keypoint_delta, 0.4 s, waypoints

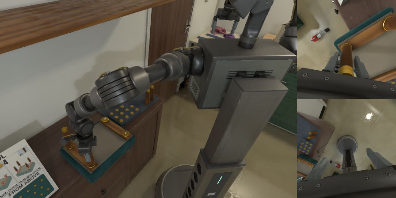R 450 389 1104, 0 100 0, 99 0 13, 110. L -229 796 535, 0 100 0, -14 0 99, 43. Base. Camera 970, 4 64 77, 100 -6 0

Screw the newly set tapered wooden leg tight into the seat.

R500500500 L501500499505500458493501544 B500500500
